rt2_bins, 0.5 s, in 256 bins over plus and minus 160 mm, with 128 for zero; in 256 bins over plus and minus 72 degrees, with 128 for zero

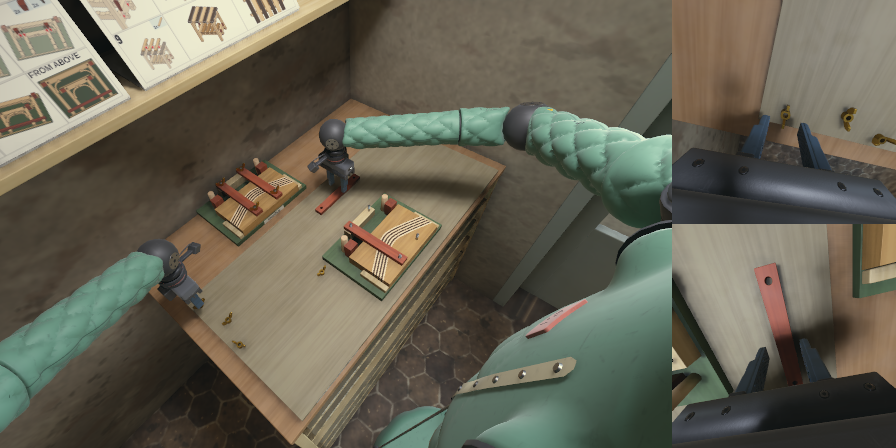R 832 -275 63, 0 0 -100, 99 15 0, 44. L 788 285 62, 0 0 -100, -98 -19 0, 40. Base. Camera 199 224 914, 48 -36 -80, -66 -75 -5

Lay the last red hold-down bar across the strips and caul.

0 129 127 124 128 128 129 154 128 127 128 128 128 128 163 128 128 128
